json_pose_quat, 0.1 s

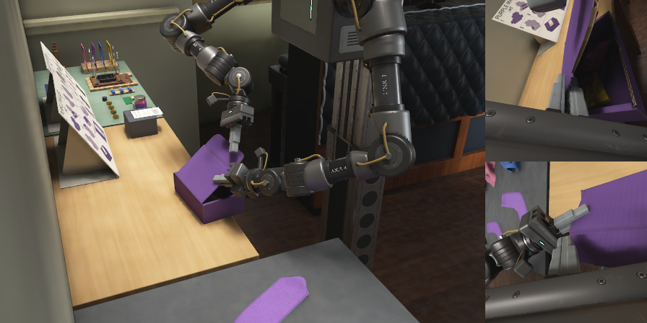R 361 67 978, 35 58 -74, 26 -82 -52, 0. L 416 87 895, 48 -82 -32, -59 -2 -81, 6. Base. Camera 832 1291 1650, -33 -81 -48, -92 38 -1
{"right": {"position": [0.361, 0.067, 0.978], "rotation": [0.294, -0.929, -0.072, -0.213], "gripper": 0.000}, "left": {"position": [0.416, 0.087, 0.895], "rotation": [0.004, 0.416, -0.698, 0.583], "gripper": 0.006}, "base": [0.000, 0.000, 0.000]}

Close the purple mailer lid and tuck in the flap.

{"right": {"position": [0.351, 0.062, 0.968], "rotation": [0.299, -0.927, -0.092, -0.207]}, "left": {"position": [0.417, 0.088, 0.894], "rotation": [0.003, 0.416, -0.699, 0.581], "gripper": 0.002}}
